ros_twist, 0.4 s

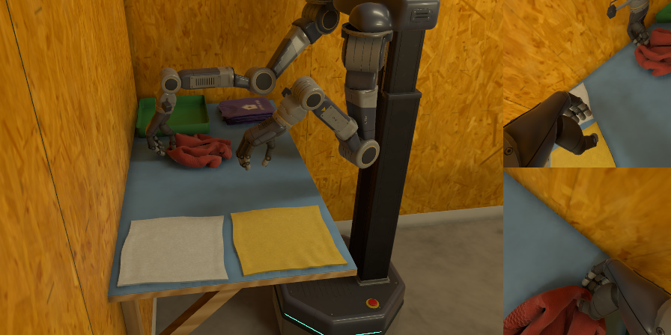R 629 -59 837, -37 0 -93, 93 0 -37, 25, tips 15 27 124, 21 67 125, 4 67 125, -13 67 122, -28 69 109. L 378 260 943, 9 0 -100, -100 0 -9, 35, tips 15 -22 124, 21 -72 126, 4 -72 126, -13 -72 121, -28 -74 109. Base. Camera 543 1350 1564, -12 -86 -50, -99 14 -1

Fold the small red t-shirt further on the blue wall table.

right_twist: {linear: {x: 0.010, y: -0.007, z: 0.072}, angular: {x: 0.00, y: -0.38, z: 0.00}}
right_gripper: {position: 0.025}
right_thumb: {thumb_x: 0.000, thumb_y: 0.000, thumb_z: 0.000}
right_index: {index_x: 0.000, index_y: 0.000, index_z: 0.000}
right_middle: {middle_x: 0.000, middle_y: 0.000, middle_z: 0.000}
right_ring: {ring_x: 0.000, ring_y: 0.000, ring_z: 0.000}
right_little: {little_x: 0.000, little_y: 0.000, little_z: 0.000}
left_twist: {linear: {x: 0.000, y: 0.000, z: 0.000}, angular: {x: 0.00, y: 0.00, z: 0.00}}
left_gripper: {position: 0.035}
left_thumb: {thumb_x: 0.000, thumb_y: 0.000, thumb_z: 0.000}
left_index: {index_x: 0.000, index_y: 0.000, index_z: 0.000}
left_middle: {middle_x: 0.000, middle_y: 0.000, middle_z: 0.000}
left_ring: {ring_x: 0.000, ring_y: 0.000, ring_z: 0.000}
left_little: {little_x: 0.000, little_y: 0.000, little_z: 0.000}
cmd_vel: {linear: {x: 0.000, y: 0.000}, angular: {z: 0.000}}
